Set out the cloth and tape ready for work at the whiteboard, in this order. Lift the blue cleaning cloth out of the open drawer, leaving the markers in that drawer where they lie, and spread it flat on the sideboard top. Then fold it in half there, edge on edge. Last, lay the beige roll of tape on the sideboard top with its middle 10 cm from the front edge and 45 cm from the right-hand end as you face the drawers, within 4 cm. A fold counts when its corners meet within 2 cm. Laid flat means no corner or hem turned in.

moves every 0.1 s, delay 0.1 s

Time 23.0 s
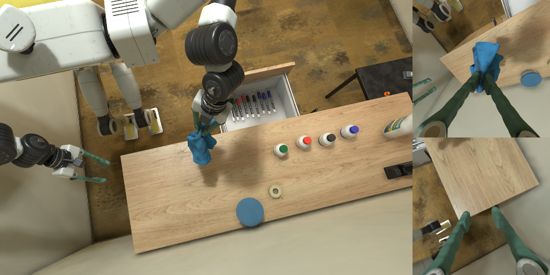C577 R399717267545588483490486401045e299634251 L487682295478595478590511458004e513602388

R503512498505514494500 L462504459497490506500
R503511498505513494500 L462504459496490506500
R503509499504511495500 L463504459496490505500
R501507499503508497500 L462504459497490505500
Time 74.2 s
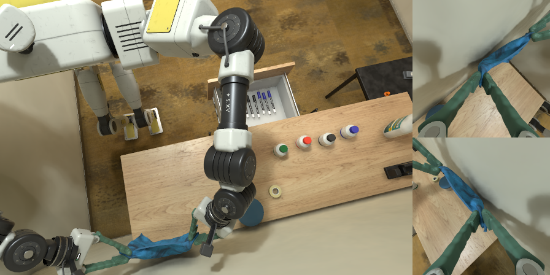C577 R437681205562574476464500407004e321630255 L485681215462579451419498559003e511614332

hold
hold
hold
hold
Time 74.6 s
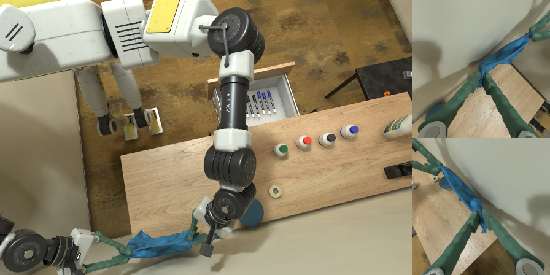C577 R437681205562574476464500407004e321630255 L485681215462579451419498559003e511614332

hold
hold
hold
hold
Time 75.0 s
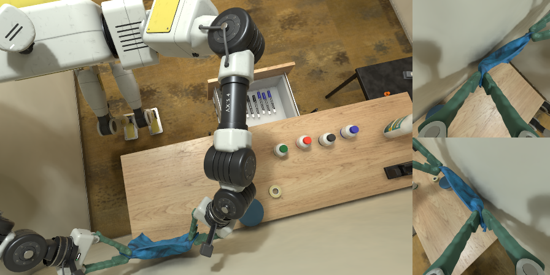C577 R437681205562574476464500407004e321630255 L485681215462579451419498559003e511614332

hold
hold
hold
hold
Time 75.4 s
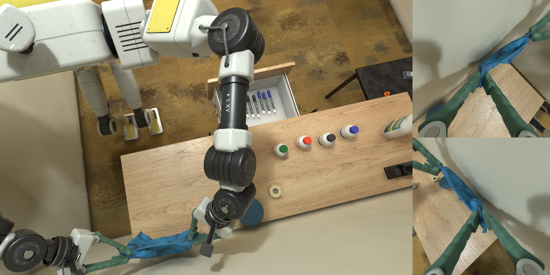C577 R437681205562574476464500407004e321630255 L485681215462579451419498559003e511614332

hold
hold
hold
hold
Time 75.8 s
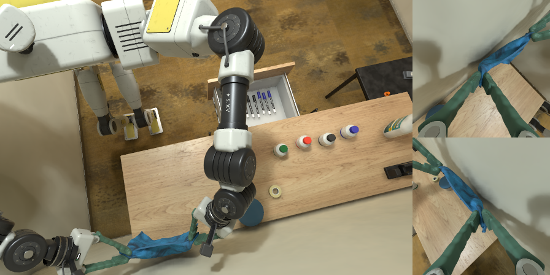C577 R437681205562574476464500407004e321630255 L485681215462579451419498559003e511614332

hold
hold
hold
hold
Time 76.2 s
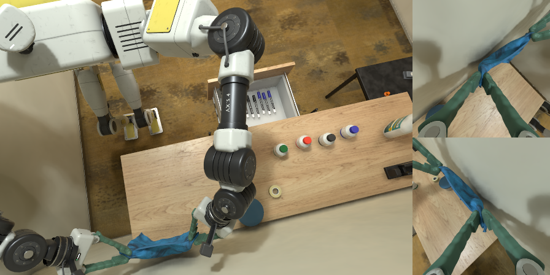C577 R437681205562574476464500407004e321630255 L485681215462579451419498559003e511614332

hold
R500512500 L503512501
R500525500 L505525501e509515500
R500536500 L507535502
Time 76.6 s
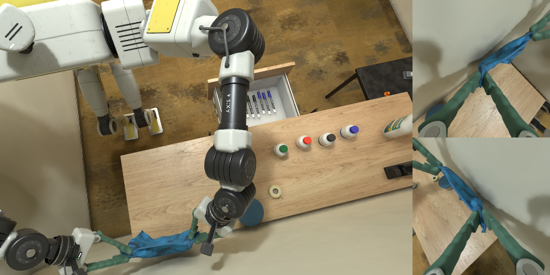C577 R437684205562574476464500407004e321631255 L485684216463579451419498559003e511614332

R500539501 L508538503
R498539506e492520493 L505538508
R497537512e489519492 L502537513
R495534519e487518494 L499534519
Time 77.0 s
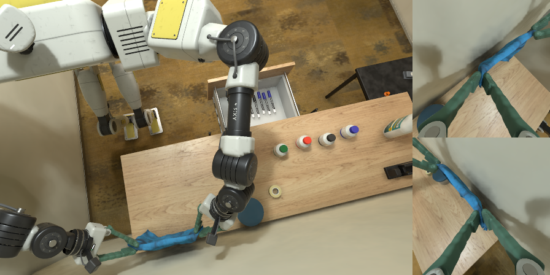C577 R437700206562574476464500407004e319640252 L488700218462579451419498559003e516622332

R494533523 L498533524
R493531525 L496531527
R492531527 L495530529
R492531529 L494530530
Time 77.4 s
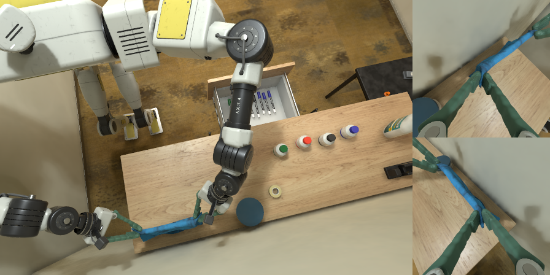C577 R434716218563574476464500407004e312650249 L486716230463579451419498559003e523630341

R493531529 L494530530
R493530528 L495530530
R492530529 L495530530500500500500e512517521
R492528530 L494528531e510518519
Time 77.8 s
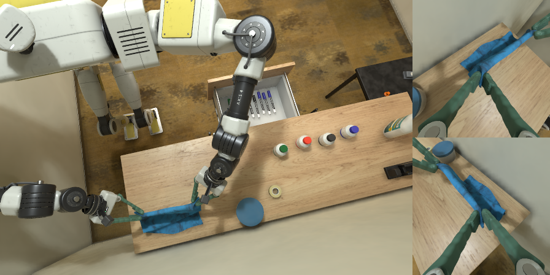C577 R432728229563574476464500407004e310656248 L483727241462579451419498559003e527634347

R492526531501500501500 L494526532501499499500e509515520
R491525533501501503500 L494524534502499498500e508513520
R490524534502501505500 L493523536503498498500
R491521535502501505500 L494521537503498497500
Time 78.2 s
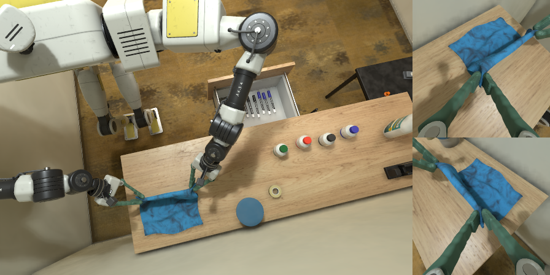C577 R428740245560576476463500407004e310663248 L480740257465580452418498557003e531642357

R490520536502501506500e514502502 L494520537503498497500
R490519537502501506500e517501503 L493518537503498497500
R491518535502501505500e516503503 L494517537503498497500
R492514530e512504503 L494514532
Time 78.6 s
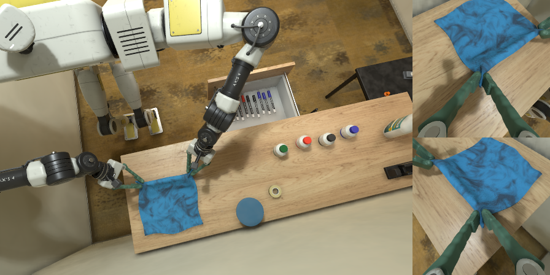C577 R425747259555581478462500407004e314664248 L477747271469583454416500555003e533646364

R493510524500500502536 L496510525502499499537
R496505513500500501500 L498504514
R498501504
L501499500500500500500
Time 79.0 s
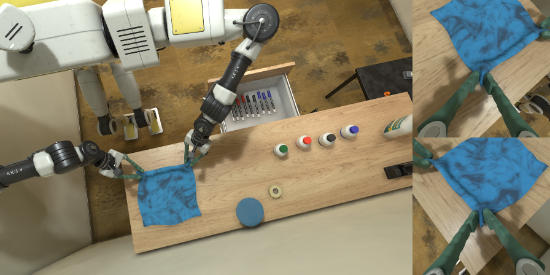C577 R422751267553582478462500408016e318666249 L475750280471584455415500553016e534650371

hold
hold
hold
hold
R500498500 L500498500
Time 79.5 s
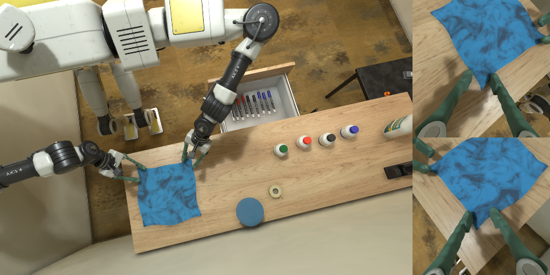C577 R422751267553582478462500408040e318666249 L475750279471584455415500553041e534650371

R496489501 L502490503
R493479501 L505479504
R496469493 L507468495
R501462483 L507462483
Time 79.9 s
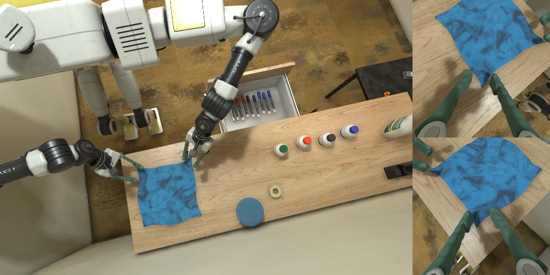C577 R421744267553582478462500408040e317663249 L477744280471584454415500553041e534651375

R503460475 L507461476
R504462474 L506463475
R504469479e493478500 L505469479
R503477486e495483500 L504477485
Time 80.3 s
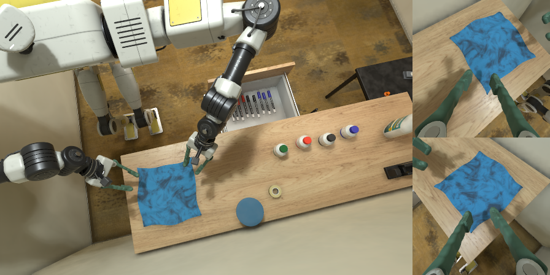C577 R422728257553582478462500408040e314652249 L480728270471584454415500553041e533643372

R502488492 L503487492
R501496497
hold
hold
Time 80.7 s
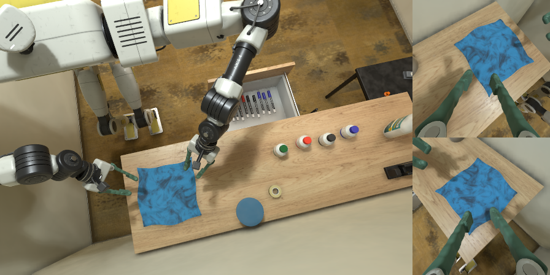C577 R423723254553582478462500408040e313647249 L481723267471584455415500553041e532638369

R502505491500498500500 L500506490501503499500
R505511480500496500500 L502512478501506499500
R507517469500495500500 L503517467502509498500
R509521463500494500497 L504520462502510498497e486490449
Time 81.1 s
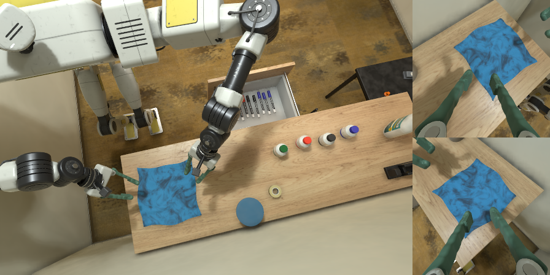C577 R424726249554582480465500406040e312650249 L481726262469585458419500558041e531636363

R510521461500494499500 L504521458502511497500e483493445
R510521461500493499500 L505522457502511497500e480498444
R510522460500493499500 L505522457502512497500e477503444
R510522459499493499500 L505522458502511497500e475509446
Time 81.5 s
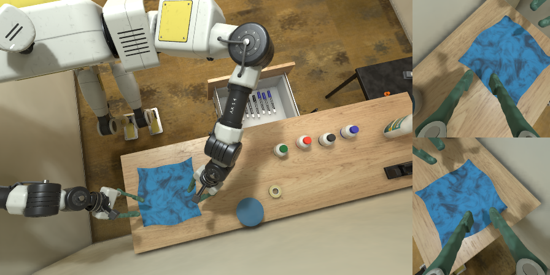C577 R428735232555582486475500403037e312657248 L483735244466588467430500571038e523632340

R509520464499494500500 L504521461502510497500
R508518471499495500500 L504519466501509498500
R506515481 L503516477500506498500
R503514490500499499500 L502514487500503499500
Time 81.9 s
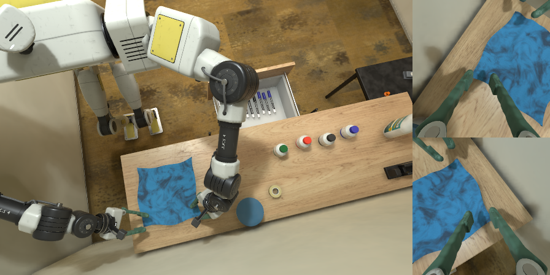C577 R432744217556582490483500401037e319662249 L484744228465590475442499581038e512636318

R501514496 L501514495500501499500
R500515498 L501515498
R501515499499500500500 L501515499
R501514500 L500514500
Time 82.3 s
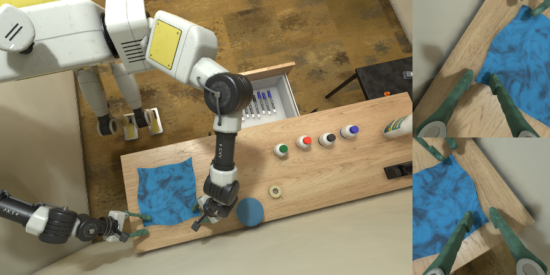C577 R432750216557582491484500401037e321666250 L485751225465591476443500582038e508641312

R500509500 L500510500
R499504500 L500505500
hold
hold
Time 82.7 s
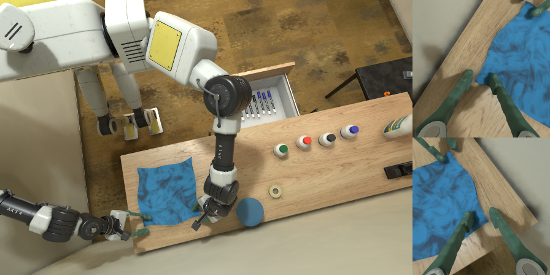C577 R433753216557581491484500401037e322668250 L485753225465591476443500582037e508643311

R500504500500500501463 L500505500500500500463
hold
hold
R499504499
hold
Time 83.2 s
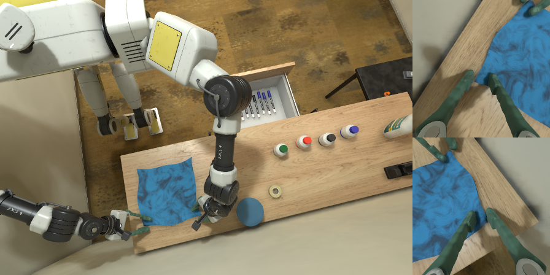C577 R433753216557582491484500401017e322668250 L484753225465590476443499582030e508643311

hold
L503502500
hold
hold
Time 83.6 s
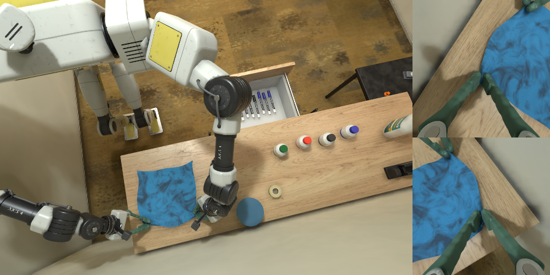C577 R433753216557582491484500401003e322668250 L484754225465590476443499582003e508643311

hold
R497491502 L502491504
R496480507 L502480509
R495472511 L501472513
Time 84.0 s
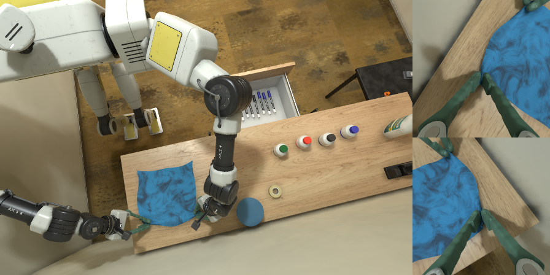C577 R433752216557582491484500401003e321668250 L484753226465591476443500582003e509642312

R495470514 L500470516
R495472517500502499500 L500471518499498501500
R494474519500504499500 L499474520499496502500e517486531
R494477523500505499500 L498477524498495503500e520493535
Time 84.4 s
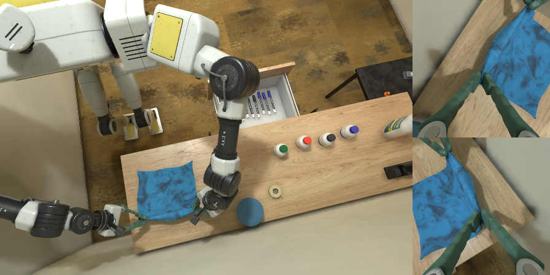C577 R431740222558581489483499401003e316661249 L484740232465590474442501582003e513633321

R494478524500505498500e486487498 L497478526498495503500
R494482523500505498500 L497481524498495503500
R494485518500504499500 L497484519499495502500
R496491510 L499491512500497501500
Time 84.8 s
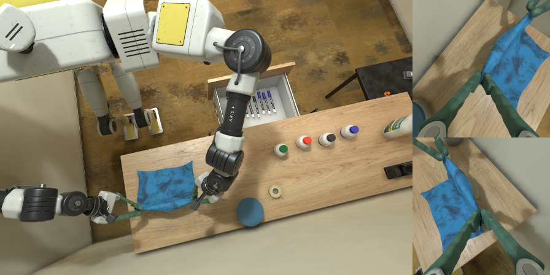C577 R429730233559579484475500403003e309655248 L482730243463587468436501577003e522630338

R498497503501501500500
hold
R499501499
hold
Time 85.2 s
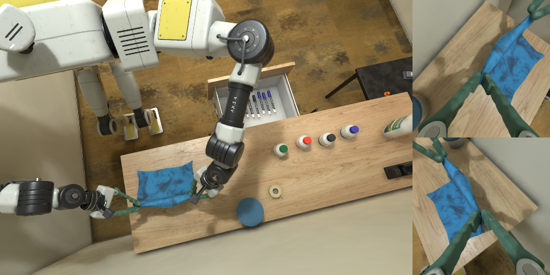C577 R429728235560579484474500403003e309655248 L481729245463587467435501576003e522630340

hold
hold
hold
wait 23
R497505509 L499505510
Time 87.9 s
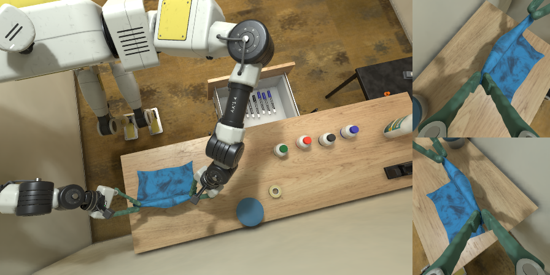C577 R429728235560579484474500403003e309655248 L481729245463587467435501576003e522630340

R496510519 L497509519
R495513524 L496511524
R495513524 L495511524
R496513521498500500500 L496512522498500500500
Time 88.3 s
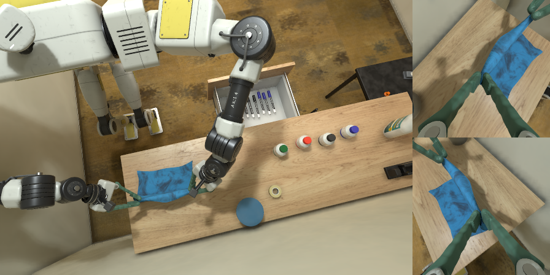C577 R428731241560579484474500403003e308657248 L480732251463587467435501576003e525631344

R496513518495500499500 L497512519496500499500
R497512516493500499500 L498512516493500498500
R498511513491501498500 L498512514491499498500
R498511512491501498500 L498511513491499498500
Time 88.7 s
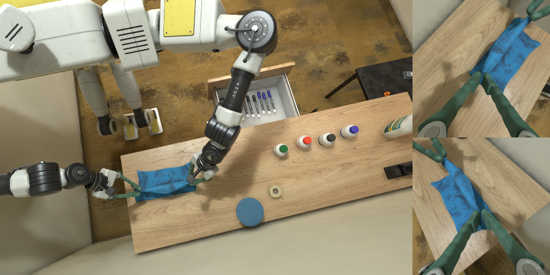C577 R426737249561577479474494404003e308661247 L478737259464585462435506576003e529636353

R497511512491500498500 L498511512491500498500
R497512512491500498500e506507501 L498512512491500498500
R497513513492500499500 L498513513492500498500
R497515514495500499500 L498515514
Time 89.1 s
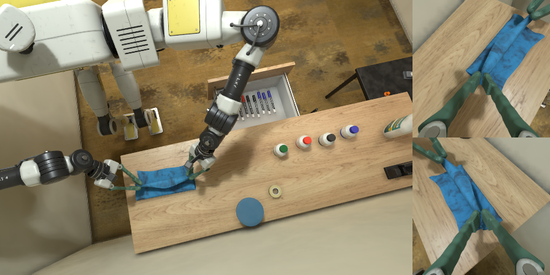C577 R425742255563571469473482405003e310665248 L477742265467580451435518574003e533644363

R497515513 L498515514
R498510508 L498510508
hold
hold
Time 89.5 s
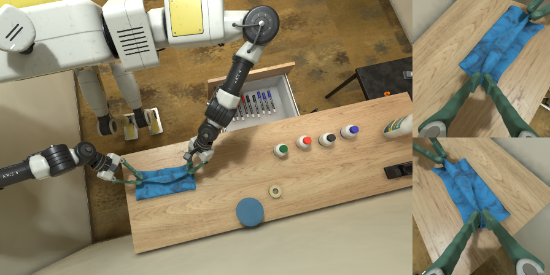C577 R424747260564569466473479406003e312669248 L476748270467579448435522573003e534649368

hold
hold
R499501503 L500501504
R498503507 L499502508499500500500
R498503509 L499503509
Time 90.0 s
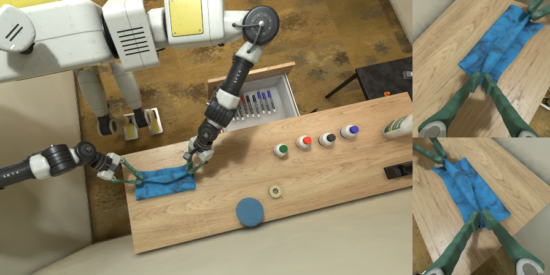C577 R424747260564569466473479406003e312670248 L476748270467579448435521573003e534649369

R498502508500500501511 L499502509500500500511
R499501505 L499501506
hold
R500500501
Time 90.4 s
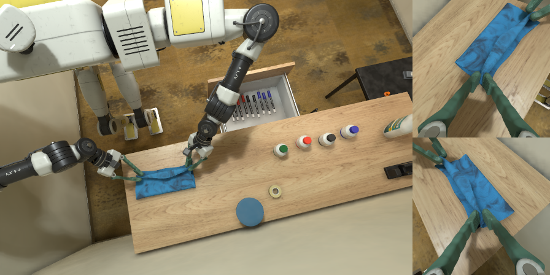C577 R423749263563570466473479406011e313670249 L476749274467578448435522573009e534652372

R500500501500500500514 L500500501500500500514
R499500504 L499500504
R499500508 L498500508
R498500511 L498500511
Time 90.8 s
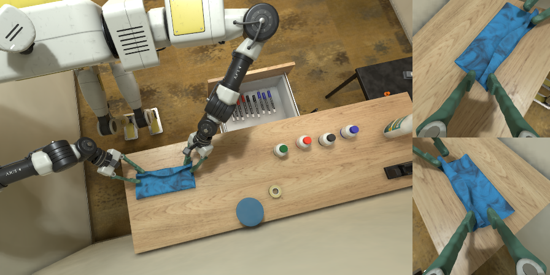C577 R423749264563570466473479406028e314670249 L475749275467579448435522573028e534652374

R497499513 L499500513
R496498512 L500499513
R496497511 L499497512
R495492508502500501500 L500491509503500500500
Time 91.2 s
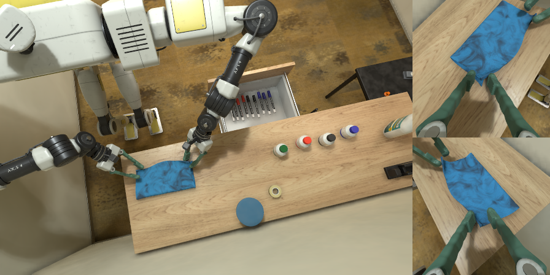C577 R422748269563570466473479406028e316671249 L475749280467579447435522573028e535657381

R495486504505500501500 L503485506505500501500
R495479501508500502500 L504479502507500502500
R495475499509500502500e491472498 L505475501509500502500
R495472498509500502500e489471498 L506472500510500502500
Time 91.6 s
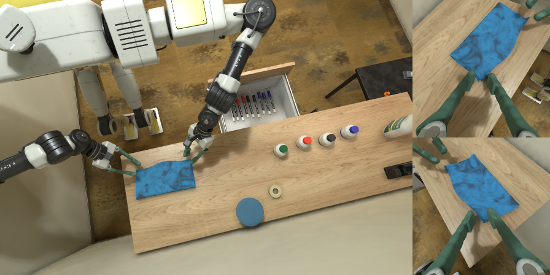C577 R420742272562573471474485405028e314666248 L476743283466581452435516574028e534658384

R495473498509500502500 L505473500510500502500
R495475498509500502500 L504475500509500502500
R496479499508500502500 L504478500508500501500
R498488500 L503487500e498490491
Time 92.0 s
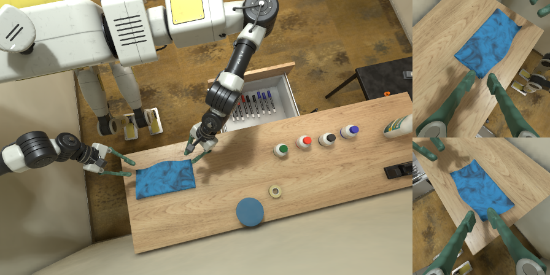C577 R418731271560577481474496404028e309655248 L478731283464586463434504575028e534649379

R500495500 L501496500
hold
hold
R492496503 L511499496500500500504
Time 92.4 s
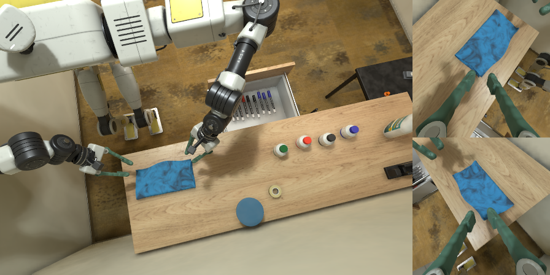C577 R417728271559579484474500404028e308653248 L479728283463587467434501575028e534646377

R484491506 L524498492500500500511
R481489508 L535497488
R480488509 L543496486500500500508
R479488509 L547496485
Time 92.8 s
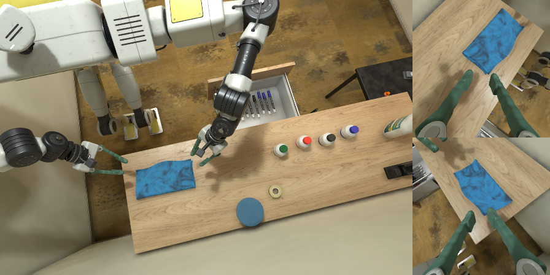C577 R412724273560579484474500404028e304650248 L488727280463587467434501575039e534646377

R479488508 L547496485500500500507
R480488509 L547496484
R480488509 L548497484500500499508
R481489508 L548500485
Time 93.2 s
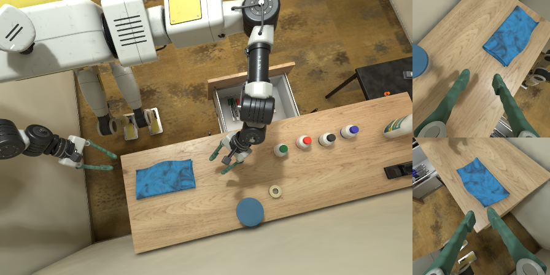C577 R403719277560579483474500404028e298645248 L508725273462586467435500576053e533642373

R484490506 L548501484501498499506e496491475
R491495504 L548505484502494498500
L548508484503490497505
L548511485503488497500
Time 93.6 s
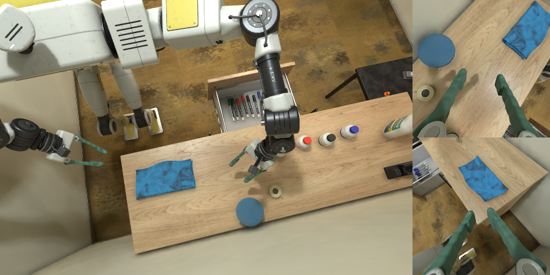C577 R396715280560579483474500404028e293641249 L529726267464587467432499574067e531637361

L548513485503488497506
L548514484503488497500
L547513484503488497505
L546513485503489497500
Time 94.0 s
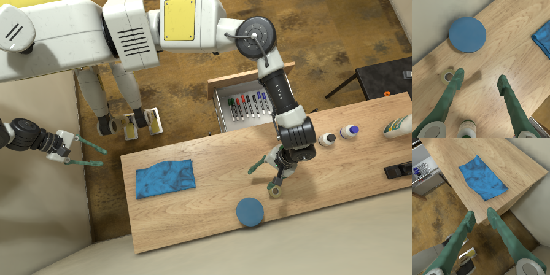C577 R396715280559579484474500404028e293641249 L549731260472590466421498561078e528638347

L543513487503489496500
L535511489502491497500
L526508492501493498500
L515504496
